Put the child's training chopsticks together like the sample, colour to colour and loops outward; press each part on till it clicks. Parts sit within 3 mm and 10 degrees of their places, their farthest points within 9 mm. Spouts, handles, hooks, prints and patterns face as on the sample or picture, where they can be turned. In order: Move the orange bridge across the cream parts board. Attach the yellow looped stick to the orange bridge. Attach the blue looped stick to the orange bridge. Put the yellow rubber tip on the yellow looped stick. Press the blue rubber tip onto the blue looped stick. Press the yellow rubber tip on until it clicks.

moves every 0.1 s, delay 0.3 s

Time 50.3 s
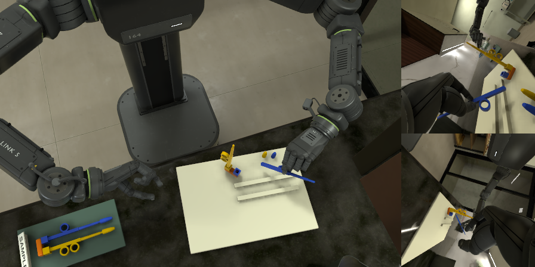C566 R476687299580546461546496589010t513523604i513556606m505536562r492534556l482533550e377644340 L552697315475580445575551541000t512469604i514454605m505462553r491464547l482465543e590674420

L475486518473530483500
L475486517473530483500
L475487517474530483500e496502489
L475488514474529483500e496500486
L474489511476528484500
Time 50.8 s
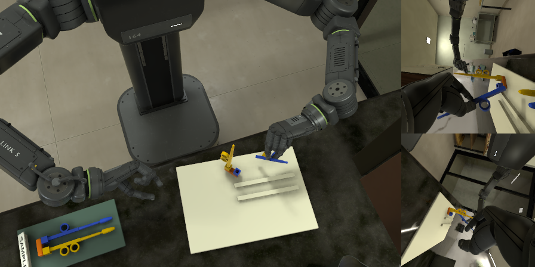C566 R476687299580546461546496589010t513523604i513556606m505536562r492534556l482533550e377644340 L543692321469566431592538495000t512469604i514454605m505462553r491464547l482465543e589677420

L473494501480523487500
L472499491485517490500
L475504483491510494500
L480506481
L487505486
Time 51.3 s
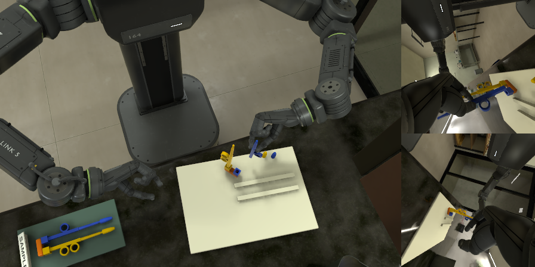C566 R476687299580546461546496589010t513523604i513556606m505536562r492534556l482533550e377644340 L532687325453549426586506450000t512469604i514454605m505462553r491464547l482465543e588678415

hold
L497501498
hold
hold
hold
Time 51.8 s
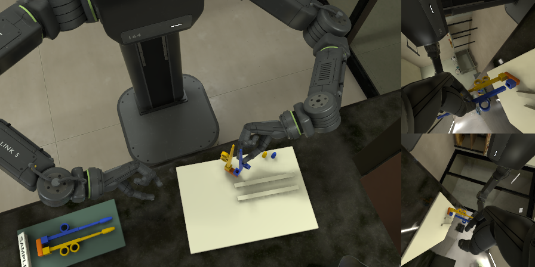C566 R475687299580546461546496589010t513523604i513556606m505536562r492534556l482533550e377644340 L526689319450547427583500444000t512469604i514454605m505462553r491464547l482465543e584680407

L501502502498500504500
L501504503496500508500
L502507504495499510500
L502508503496499509500
L501506503497499506500
hold
L500501501499500502500
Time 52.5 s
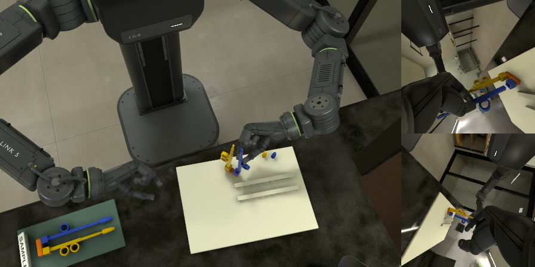C566 R475687299580546461546496589010t513523604i513556606m505536562r492534556l482533550e377644340 L526690319448543426583503444000t512469604i514454605m505462553r491464547l482465543e584683408

hold
hold
hold
hold
L499500502
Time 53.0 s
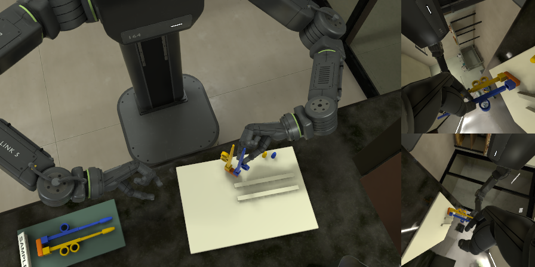C566 R476687299580546461546496589010t513523604i513556606m505536562r492534556l482533550e377644340 L526691319446537424583507444000t512469604i514454605m505462553r491464547l482465543e583686410

L499502502500501500500e500497498
L499504502
L500505501
L500506501
L500506501
L499507502
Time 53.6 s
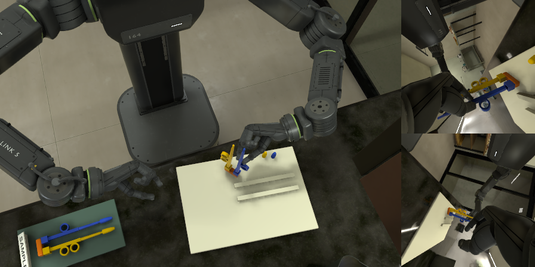C566 R476687299580546461546496589010t513523604i513556606m505536562r492534556l482533550e377643340 L526692320445537425582507444000t512469604i514454605m505462553r491464547l482465543e583685410

L499507502t502488496i502511496r500499500
L499507501
L500506501
L500504501
hold
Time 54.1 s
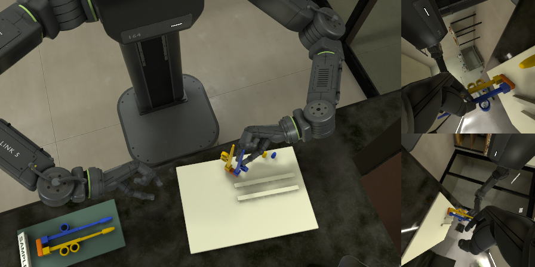C566 R476687299580546461546496589010t513523604i513556606m505536562r492534556l482533550e377643340 L526695320445537425582507444000t513469604i514453606m505462553r491464547l482465543e583686410

hold
hold
Lt502491497i501509497
L500499500t501497499i501503499
Lt500501500i500499500
L501499500t500501500i500499500
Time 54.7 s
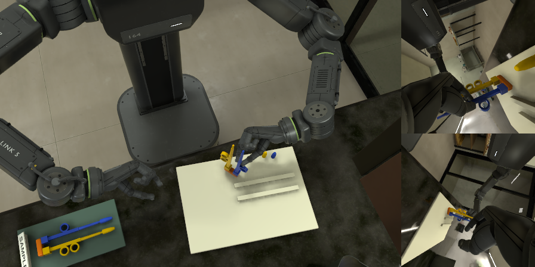C566 R475687299580546461546496589010t513523604i513556606m505536562r492534556l482533550e377643340 L526696320445536425582507444000t512468604i514453606m505462553r491464547l482465543e583687410

L502499499t500502500i500498500
L504499500t501502500i500498500
L508498507t500505500i499495500m500500501r500501501l500501501
L512497515502499499500t500504500m500500502r500500503l500500502
L517496522508495496500t500503500m500501506r500502505l500501503
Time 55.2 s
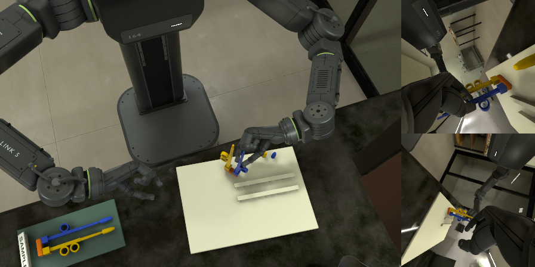C566 R476687299580546461546496589010t513523604i513556606m505536562r492534556l482533550e377643340 L526696319445537425582507444001t512470604i513451606m505462553r491464547l482465543e583687410

L519496524516489491500m500501504r500501503l501502505
L517496520525483486500i500500499m500501506r500502504
L513497514531478482500m500500505l500500502
L509497508534473481500r500501503l500500501
L508498505535469482500l500500501e506462491
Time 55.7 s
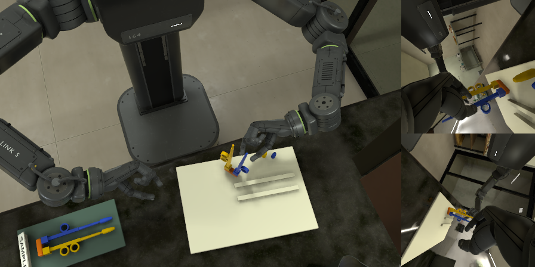C566 R476687299580546461546496589010t513523604i513556606m505536562r492534556l482533550e377643340 L531696324450543425585508448007t512475604i513446606m505463557r491465551l482466546e586684416

L508499504531464486500l501501502
L509500504526459490500r500500501
L509501505518454495500
L509502505511451498500
L508503505504451501500
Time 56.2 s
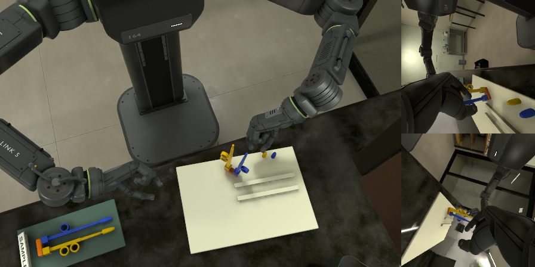C566 R476687299580546461546496589010t513523604i513556606m505536562r492534556l482533550e377643340 L536696328484578439597503478007t512475604i513446605m505463562r491467555l482467549e590670416

L507505505500453502500
L506510504498459502500
L506515502497466502500
L505521500497477501500
L503523500
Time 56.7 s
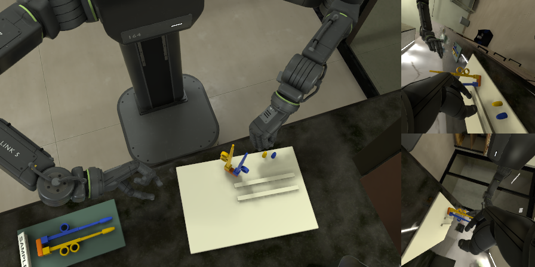C566 R476687299580546461546496589010t513523604i513556606m505536562r492534556l482533550e377643340 L542698330523589460590496543007t512475604i513446605m505463562r492467555l482467550e591665419

L501519500
hold
L499504501
hold
hold
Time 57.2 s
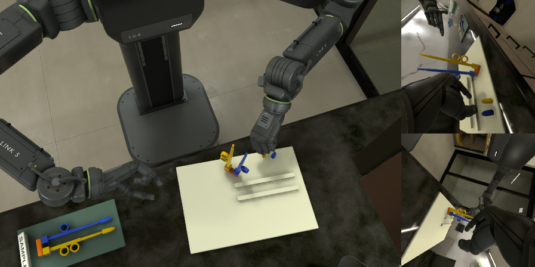C566 R476687299580546461546496589010t513523604i513556606m505536562r492534556l482533550e377643340 L544705331533588466572499569007t512475604i513446605m505463562r492467555l482467550e591668420

hold
L499508502500500501500t500504500i500497500
L499516502t501508500i500492500
L500521502
L500521502t500505500
L500516501500501500500
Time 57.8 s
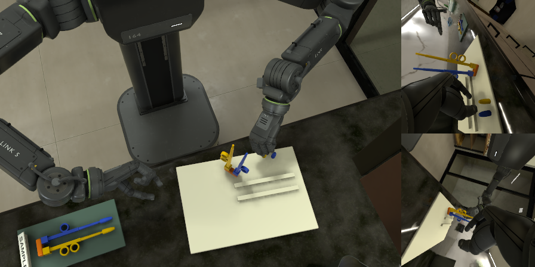C566 R476687299580546461546496589010t513523604i513556606m505536562r492534556l482533550e377643340 L544707331533588466572499569007t512475604i513446605m505463562r492467555l482467550e591669420

L499512501
hold
hold
hold
hold
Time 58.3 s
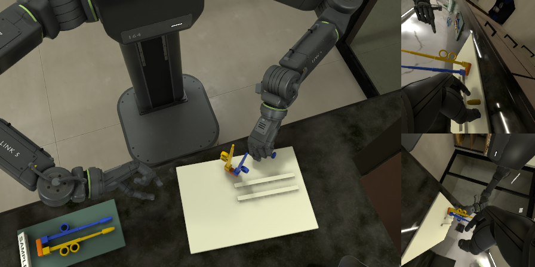C566 R476687299580546461546496589010t513523604i513556606m505536562r492534556l482533550e377643340 L544714331532588466573500569019t513483604i513439605m505463562r492467555l482467550e591672421

Lt500497500i500502500
Lt500494500i500504500
hold
Lt500495500i500504500
Lt500496500i500504500
Lt500496500i500504500
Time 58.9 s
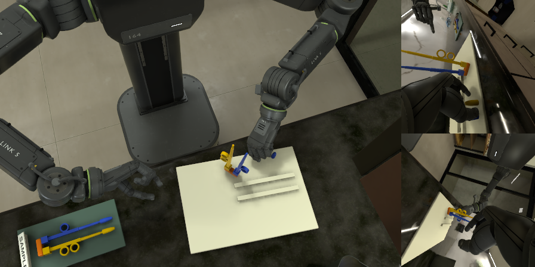C566 R476687299580546461546496589010t513523604i513556606m505536562r492534556l482533550e377643340 L543715331532588466573500569015t513479604i513441605m505463562r492467555l482467550e591672421

Lt500496500i500504500
Lt500496500i500504500
Lt500496500i500504500
Lt500496500i500504500
Lt500496500i501504500
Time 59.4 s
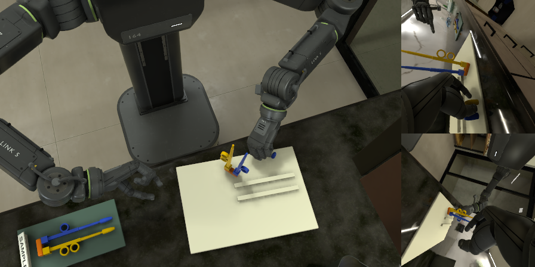C566 R476687299580546461546496589010t513523604i513556606m505536562r492534556l482533550e377643340 L543715331532588466573500569006t513473604i513446605m505463562r492467555l482467550e591672421

Lt500499500i500501500
Lt501495498i501505498m500500499r500499499l500500499
L500500501t501492497i501508497m500500497r500500498l500500498
Lr500500497
Lt500492498m500500497l501500498
Lm500500497r500500498l501500498
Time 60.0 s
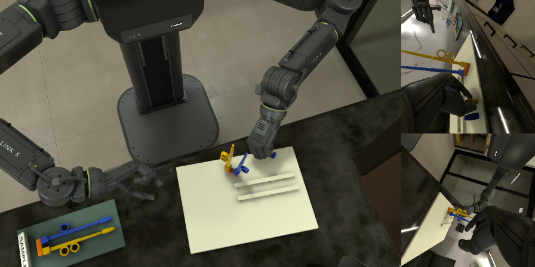C566 R476687299580546461546496589010t513523604i513556606m505536562r492534556l482533550e377643340 L543715331532588466573500569001t513470605i513449605m505463562r492467555l482467550e591672421

Lr500500498
Lt501492497m500500497r500500498l500500498
hold
Lm500500498r500500498l500500498
L500498501i501508498m500500498l500499498
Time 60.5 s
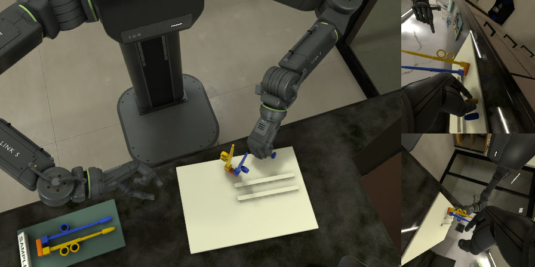C566 R476687299580546461546496589010t513523604i513556606m505536562r492534556l482533550e377643340 L543715331532588466573500569000t513469605i513450605m506463557r492467552l483467547e591672421

L500490501
L499479501
L494463499m500499499r500499499l500499499e501484493
L489448498
L482434496
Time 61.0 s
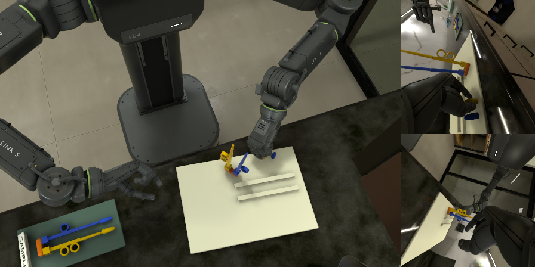C566 R476687299580546461546496589010t513523604i513556606m505536562r492534556l482533550e377644340 L543715331532588466573500569000t513469604i513450605m506463555r492467549l482467544e591672421

L478425495
L474419494r500499499
Re502500499 L471419493e487464463
L465424492e483455462
L460433490e479446464
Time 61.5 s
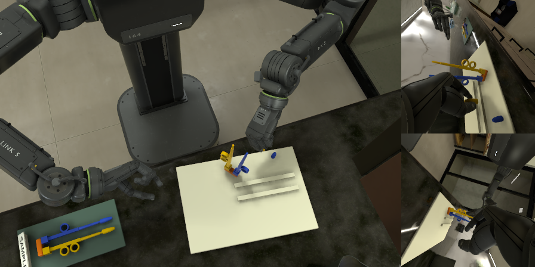C566 R476687299580546461546496589010t513523604i513556606m505536562r492534556l482533550e377643340 L539695330532588466573500569000t513469604i513450605m506462553r492466548l482466543e591665416

L455453488e476451465
L456474487e475459469
L469496488e482478478
L485510490e491494488
L497513494e498502496
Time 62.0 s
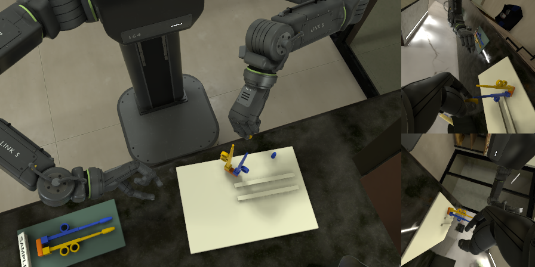C566 R476687299580546461546496589010t513523604i513556606m505536562r492534556l482533550e377643340 L526668326532588466573500569000t513469604i513450605m506462553r492465548l482466543e584648402

hold
hold
hold
hold
Lt501491497i501510496r499499500
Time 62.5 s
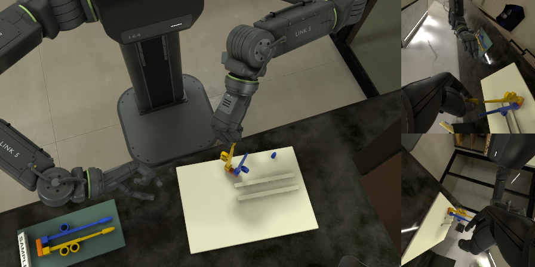C566 R475687299580546461546496589010t513523604i513556606m505536562r492534556l482533550e377643340 L519668322532588466573500569000t513469604i513450605m506462553r492465548l482466543e580643396

L501502502498500502500t502490497i502511496l500499500
L501504504497500503500m500500499
L502505505495500504500r500499499
L502506505495500504500
L502506504496500503500
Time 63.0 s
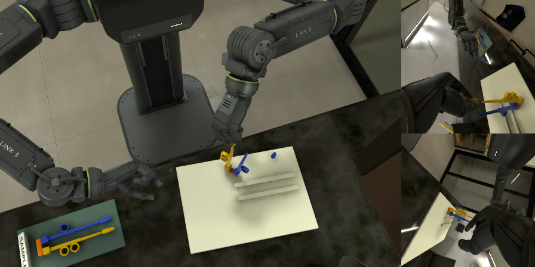C566 R475687299580546461546496589010t513523604i513556606m505536562r492534556l482533550e377643340 L519669322531588465573501569000t513469604i513451605m506462553r491464548l482465543e580643397

L501507502
L501506501
L500506501
L500506501
L500506502
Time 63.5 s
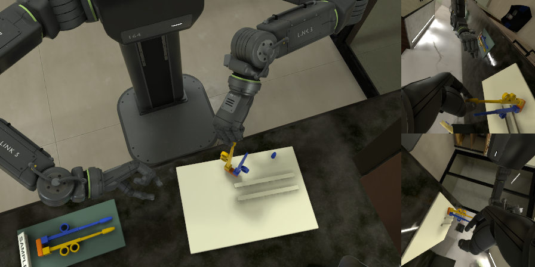C566 R476687299580546461546496589010t513523604i513556606m505536562r492534556l482533550e377643340 L519672323528588461573507568000t513469604i513451605m506462553r491464547l482465543e583646400

L500506502
L500505501
L500505501
L500499501
hold
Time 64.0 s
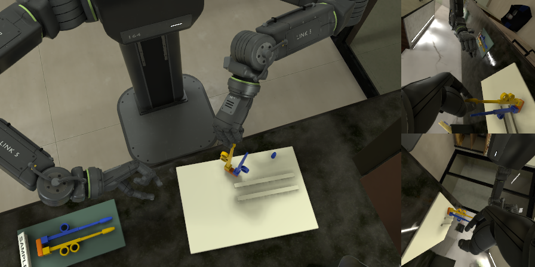C566 R475687299580546461546496589010t513523604i513556606m505536562r492534556l482533550e377643340 L519674323528588461573508568000t513469604i513451605m506462553r491464547l482465543e583647400

hold
hold
hold
hold
hold
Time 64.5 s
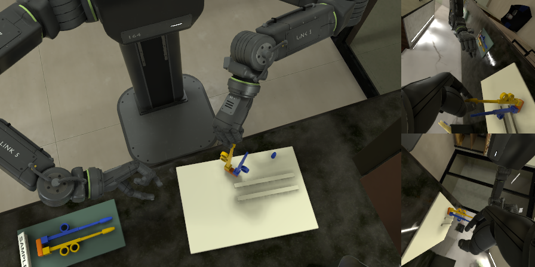C566 R476687299580546461546496589010t513523604i513556606m505536562r492534556l482533550e377643340 L519674323528588461573507568000t513469604i513451605m506462553r491464547l482465543e583648400

L500495501
L500491501
L500491501
hold
hold
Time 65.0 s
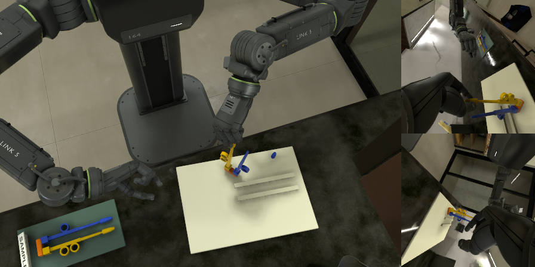C566 R475687299580546461546496589010t513523604i513556606m505536562r492534556l482533550e377643340 L519673323528588461573507568000t513469604i513451605m506462553r491464547l482465543e583647400

hold
hold
L500498500504500499500
L500497499507500498500
L500497498509500497500
L500498498509500497500
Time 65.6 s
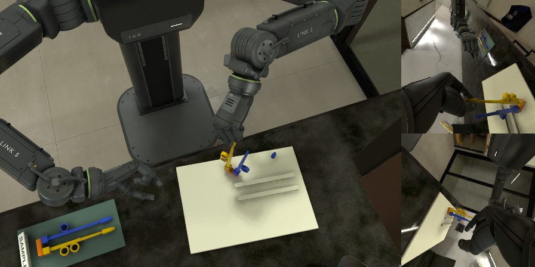C566 R475687299580546461546496589010t513523604i513556606m505536562r492534556l482533550e377643340 L519672323528588461573507568000t513469604i513451605m506462553r491464547l482465543e583646400

hold
hold
hold
hold
hold
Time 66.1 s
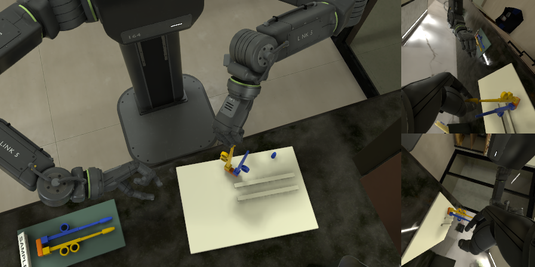C566 R475687299580546461546496589010t513523604i513556606m505536562r492534556l482533550e377643340 L519671322530590470573498569000t513469604i513451605m506462553r491464547l482465543e580644396

L500501502
L500503502499500499500
L500505503498500499500
L500506502
L500506502
L500506501
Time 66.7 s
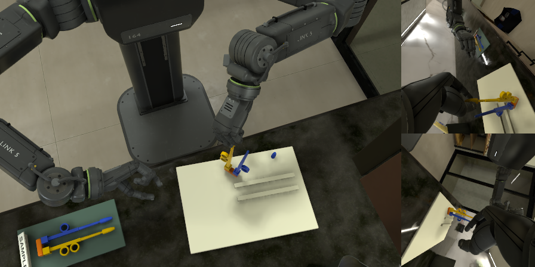C566 R475687299580546461546496589010t513523604i513556606m505536562r492534556l482533550e377643340 L519672322531590471573497569000t513469604i513451605m506462553r491464547l482465543e580644396

L500506501
L500506501
L500505501
L500499501
hold
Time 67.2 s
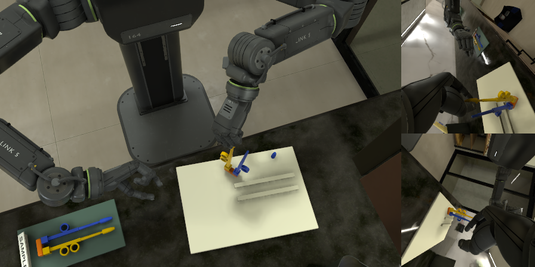C566 R475687299580546461546496589010t513523604i513556606m505536562r492534556l482533550e377643340 L519674322532590469573498569000t513469604i513451605m506462553r491464547l482465543e581645396

hold
hold
hold
hold
L500497501
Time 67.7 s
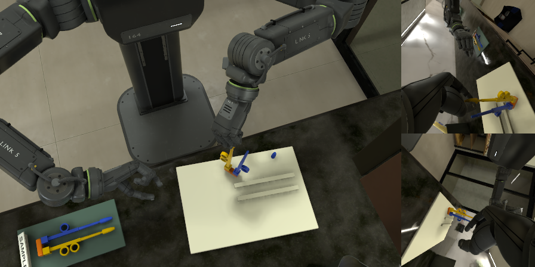C566 R475687299580546461546496589010t513523604i513556606m505536562r492534556l482533550e377643340 L519674322532590469573498569000t513469604i513451605m506462553r491464547l482465543e581645396

L501495501
L500492501
L500492501
hold
L500496502
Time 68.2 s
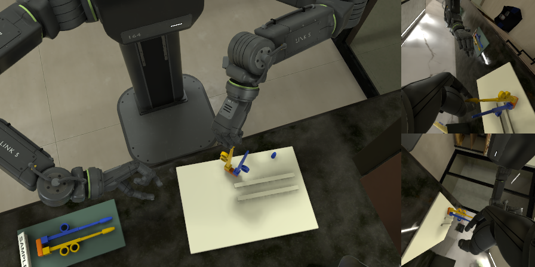C566 R475687299580546461546496589010t513523604i513556606m505536562r492534556l482533550e377643340 L519673322531590469573498569000t513469604i513451605m506462553r491464547l482465543e581645396

hold
hold
hold
hold
L500501501500500498500
L500503500501500497500
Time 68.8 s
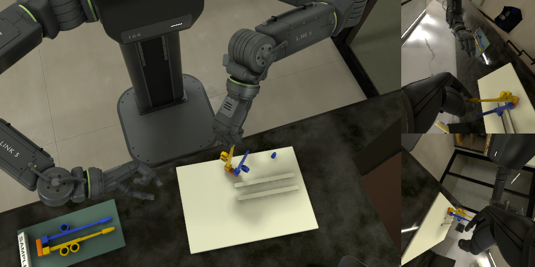C566 R475687299580546461546496589010t513523604i513556606m505536562r492534556l482533550e377643340 L519671322532590469573498569000t513469604i513451605m506462553r491464547l482465543e580644396

L500505500501500497500
L500505501
L500506501
L500506501
L500506501
L500505501
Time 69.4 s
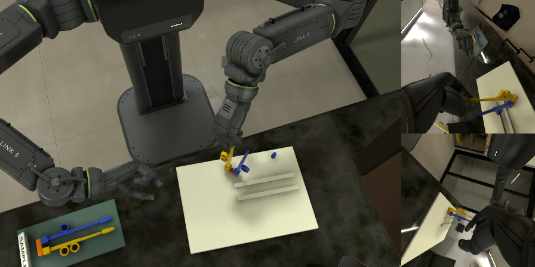C566 R475687299580546461546496589010t513523604i513556606m505536562r492534556l482533550e377643340 L519672322534589470573495569000t513469604i513451605m506462553r491464547l482465543e580644396

L500505501
L500499501
hold
hold
hold
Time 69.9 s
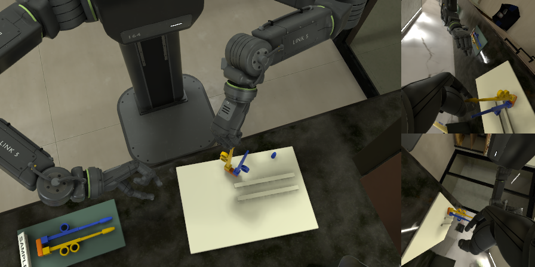C566 R475687299580546461546496589010t513523604i513556606m505536562r492534556l482533550e377643340 L519674322534589470573495569000t513469604i513451605m506462553r491464547l482465543e580645395

hold
hold
L500497501
L500495501
L500492501
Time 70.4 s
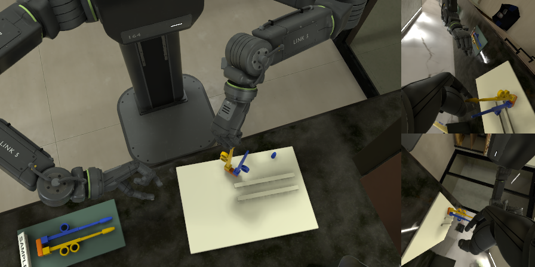C566 R475687299580546461546496589010t513523604i513556606m505536562r492534556l482533550e377643340 L519674322534589470573495569000t513469604i513451605m506462553r491464547l482465543e580645395

L500492502
L500493502
hold
hold
hold
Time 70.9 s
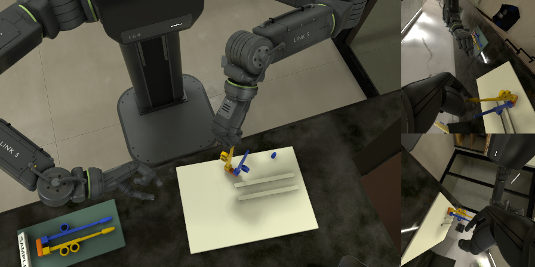C566 R475687299580546461546496589010t513523604i513556606m505536562r492534556l482533550e377643340 L519672322534589470573495569000t514469604i513451605m506462553r491464547l482465543e580644395

hold
L500500501500500499500
L500502500501500497500e496493497
L500503500501500496500e496492497
L501505500e497491499
L500506501e498494500
L500506501
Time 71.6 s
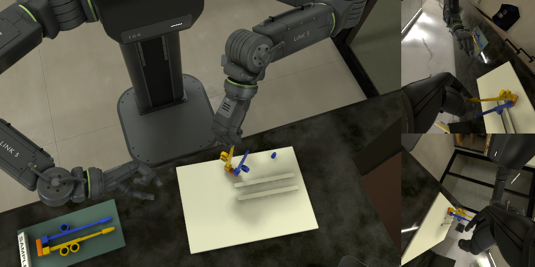C566 R475687299580546461546496589010t513523604i513556606m505536562r492534556l482533550e377643340 L519671322534589470573495569000t514469604i513451605m506462553r491464547l482465543e579643395

L500505501
L500505501
L500505501
hold
L501499501
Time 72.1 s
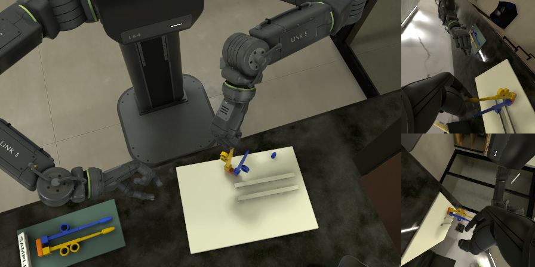C566 R475687299580546461546496589010t513523604i513556606m505536562r492534556l482533550e377643340 L519674322537588471572492569000t514469604i513451605m506462553r491464547l482465543e579641395

L501498501
hold
hold
hold
hold
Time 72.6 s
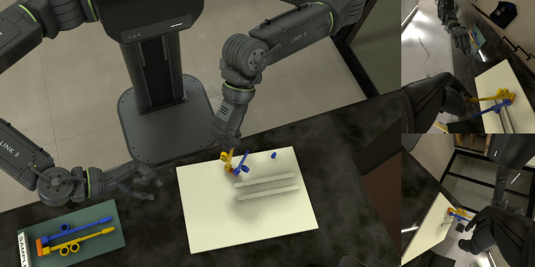C566 R475687299580546461546496589010t513523604i513556606m505536562r492534556l482533550e377643340 L519674322537588471572492569000t513469604i513451605m506462553r491464547l482465543e579641395

hold
L500501501
L500502501
L500503501
L500504501
L501504501
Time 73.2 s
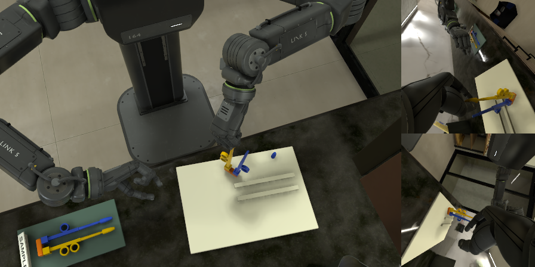C566 R475687299580546461546496589010t513523604i513556606m505536562r492534556l482533550e377643340 L519674322537588471572492569000t513469604i513451605m506462553r491464547l482465543e579641395

L501504501
hold
hold
hold
hold
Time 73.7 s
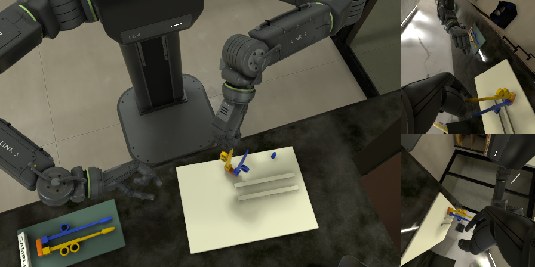C566 R475687299580546461546496589010t513523604i513556606m505536562r492534556l482533550e377643340 L519675322537588471572492569000t513469604i513451605m506462553r491464547l482465543e579642395

L500501501500500499500t502486495i503514495
L500501501499500498500t502485494i503515494
L500502501498500497500t502484494
L499502502497500496500i501516493
L499503502497500496500
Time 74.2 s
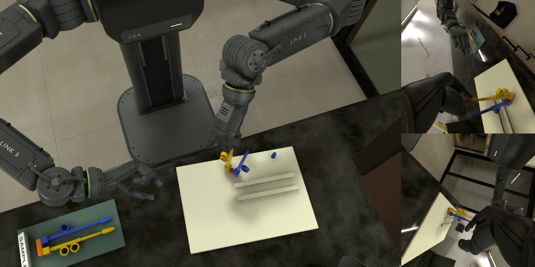C566 R475687299580546461546496589010t513523604i513556606m505536562r492534556l482533550e377643340 L519675322538588471572492569000t513469604i515451605m506462553r491464547l482465543e579642395

L500503502497500497500
L500504502498500498500
Lt505485495i502515494
L500504501
hold
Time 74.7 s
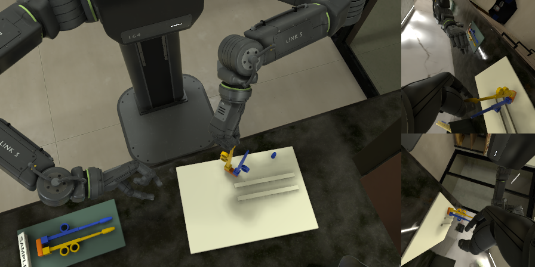C566 R475687299580546461546496589010t513523604i513556606m505536562r492534556l482533550e377643340 L519675322542585468572491569000t511469604i514451605m506462553r491464547l482465543e578641395

hold
L501503501
hold
Lt506485494
hold
